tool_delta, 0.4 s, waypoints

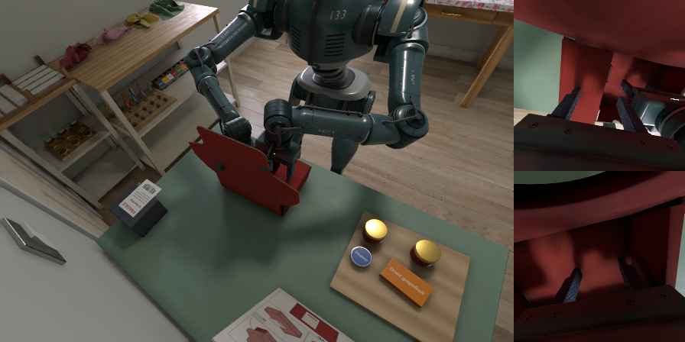R -119 689 500, -1 100 -1, -84 0 54, 66. L -19 595 442, -6 100 4, -83 -8 56, 67. Base. Camera 704, -11 80 59, 99 14 0

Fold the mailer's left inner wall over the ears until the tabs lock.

R500501520500500501501 L502434482500500500493 B500500500
